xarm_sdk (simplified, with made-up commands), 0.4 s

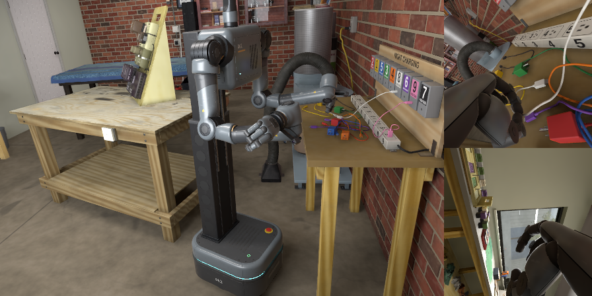R 385 -487 1055, -59 -65 -49, 45 -76 47, 16, tips 17 24 107, 26 69 109, 6 44 75, -13 40 67. L 374 388 915, -17 9 -98, 13 -99 -11, 0, tips 18 -38 108, 24 -50 109, 6 -45 63, -14 -43 56. Base. Camera 843 -1241 1438, -54 75 -39, 83 56 -8
right.set_servo_cartesian([385.3, -487.4, 1055.2, 135.9, 47.5, -5.0])
right.set_gripper_position(142)
right.move_thumb(17.2, 23.8, 107.3)
right.move_index(26.0, 69.0, 108.7)
right.move_middle(5.6, 43.7, 74.9)
right.move_ring(-13.1, 40.2, 66.9)
left.set_servo_cartesian([374.0, 388.0, 914.7, -173.5, 9.2, 8.5])
left.set_gripper_position(0)
left.move_thumb(17.8, -37.6, 108.1)
left.move_index(24.1, -49.5, 109.1)
left.move_middle(5.6, -45.4, 63.1)
left.move_ring(-13.5, -42.6, 56.1)
base.move(0.0, 0.0, 0.0)

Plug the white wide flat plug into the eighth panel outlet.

right.set_servo_cartesian([385.0, -487.3, 1055.2, 136.0, 47.4, -5.0])
right.set_gripper_position(141)
right.move_thumb(17.2, 23.9, 107.3)
right.move_index(25.7, 69.4, 108.7)
right.move_middle(5.6, 44.1, 74.6)
right.move_ring(-13.1, 40.2, 67.0)
left.set_servo_cartesian([367.9, 372.7, 900.0, -173.7, 9.2, 1.5])
left.set_gripper_position(2)
left.move_thumb(18.7, -48.3, 102.3)
left.move_index(23.2, -39.9, 102.4)
left.move_middle(5.6, -45.4, 63.0)
left.move_ring(-13.4, -42.6, 56.0)
